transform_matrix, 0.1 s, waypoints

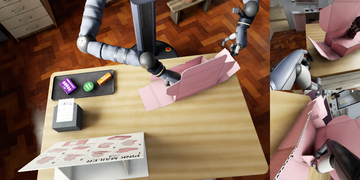R 615 -60 41, 51 -3 -86, 16 99 5, 0, tips 14 36 124, 17 47 124, 6 45 62, -10 43 56, -22 42 51. L 475 277 30, -4 -58 -81, -100 8 0, 37, tips 15 -12 112, 15 -82 113, 6 -44 74, -10 -40 66, -21 -39 59. Camera 1003 -280 943, -45 4 -89, 28 95 -10
right matrix: -0.847 0.156 0.508 0.615 0.162 0.986 -0.033 -0.060 -0.506 0.054 -0.861 0.041; gripper: 0.000; thumb: 0.014 0.036 0.124; index: 0.017 0.047 0.124; middle: 0.006 0.045 0.062; ring: -0.010 0.043 0.056; little: -0.022 0.042 0.051
left matrix: -0.061 -0.997 -0.043 0.475 -0.809 0.075 -0.583 0.277 0.585 -0.001 -0.811 0.030; gripper: 0.037; thumb: 0.015 -0.012 0.112; index: 0.015 -0.082 0.113; middle: 0.006 -0.044 0.074; ring: -0.010 -0.040 0.066; little: -0.021 -0.039 0.059

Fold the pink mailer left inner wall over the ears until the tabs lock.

right matrix: -0.856 0.155 0.493 0.615 0.158 0.987 -0.037 -0.061 -0.492 0.046 -0.869 0.031; thumb: 0.024 0.069 0.107; index: 0.024 0.018 0.106; middle: 0.006 0.045 0.063; ring: -0.010 0.042 0.056; little: -0.021 0.041 0.052
left matrix: -0.061 -0.997 -0.044 0.476 -0.809 0.075 -0.583 0.277 0.585 0.000 -0.811 0.029; gripper: 0.036; index: 0.015 -0.083 0.113; middle: 0.007 -0.044 0.074; ring: -0.010 -0.040 0.065; little: -0.021 -0.040 0.058
